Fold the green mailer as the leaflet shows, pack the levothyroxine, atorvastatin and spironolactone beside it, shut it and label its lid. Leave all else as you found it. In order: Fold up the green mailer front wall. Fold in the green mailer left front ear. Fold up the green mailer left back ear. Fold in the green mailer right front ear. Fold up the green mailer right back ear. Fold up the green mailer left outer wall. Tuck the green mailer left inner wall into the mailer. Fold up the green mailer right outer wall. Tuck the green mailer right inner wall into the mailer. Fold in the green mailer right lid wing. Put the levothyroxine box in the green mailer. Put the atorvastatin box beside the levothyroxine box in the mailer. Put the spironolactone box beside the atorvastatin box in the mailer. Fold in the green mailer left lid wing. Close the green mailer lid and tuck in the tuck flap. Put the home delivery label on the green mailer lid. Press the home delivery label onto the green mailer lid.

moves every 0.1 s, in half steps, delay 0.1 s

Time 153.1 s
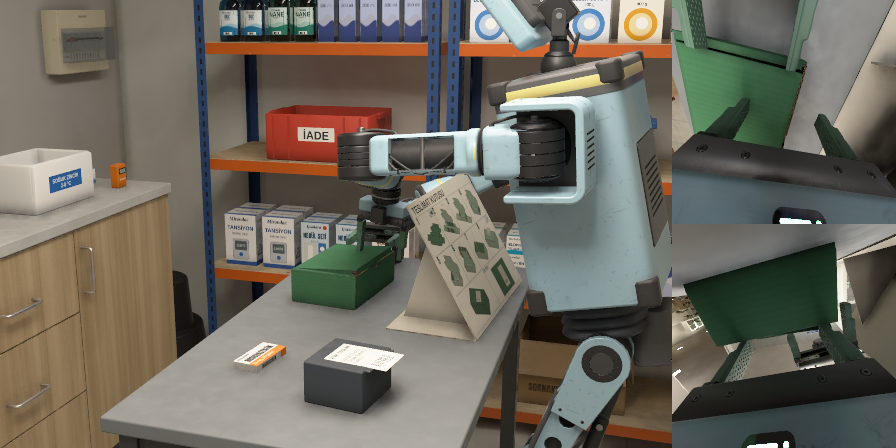C514 R521639759457506410590500457092e613601808 L528643740490599505589511455092e514570664

hold
hold
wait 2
L497468501
R501526498 L493436495500502500460
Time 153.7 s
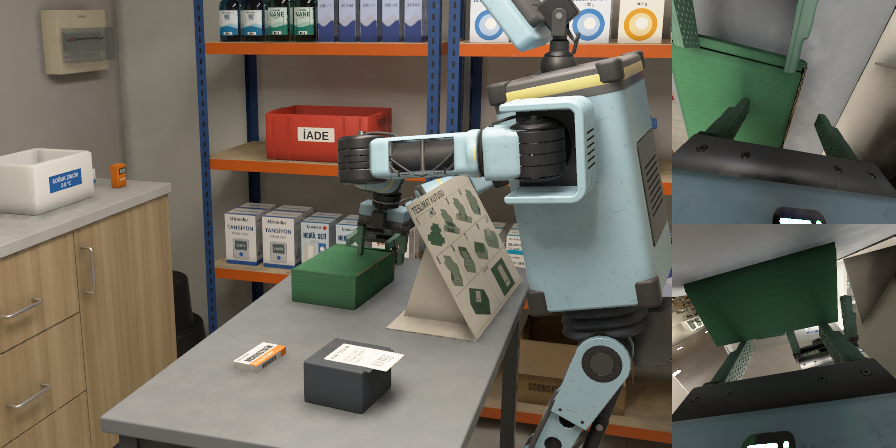C514 R521639759457506410590500457092e613601808 L528644740490599505589511456092e514571665

R491526479506506496500 L466440460508506507460e473456441
R479524458506512496500 L440466422514508514460e461466392
R473524445506514496500 L425478404518510515460e464478367
R473522447506514496500 L426478402520512516467e476482359
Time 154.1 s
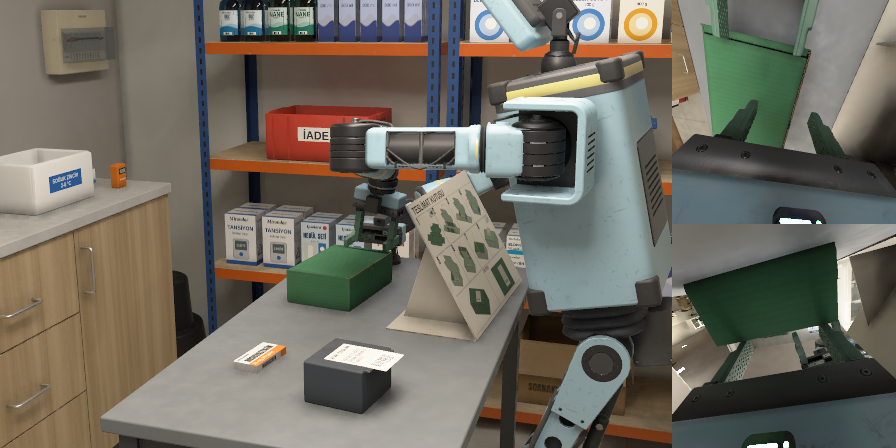C514 R519639755454506412589500454093e613602808 L522633732485598511586519453063e509564652

R476522450506512496500 L429478403519510518500e489488357
R478520456504512495500 L431478406517510517500e503492356
R487520472503508497500 L439486400517510517500e519500353
R497518490 L450494394519510518500e535506349
